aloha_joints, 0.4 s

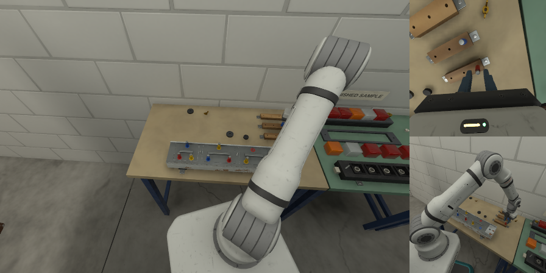R joints 49 45 95 0 40 -9, 440 -433 65, 0 0 -100, -64 -77 0, 26. Torso joints 572. Base. Head -15 52. Camera -4 130 747, 60 -17 -78, -27 -96 0
[0.850, 0.789, 1.655, 0.003, 0.703, -0.164, 0.24, 0.572, 0.000, 0.000, 0.000, -0.269, 0.901]

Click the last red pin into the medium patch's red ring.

[0.850, 0.828, 1.656, 0.003, 0.661, -0.164, 0.24, 0.572, 0.000, 0.000, -0.001, -0.268, 0.901]
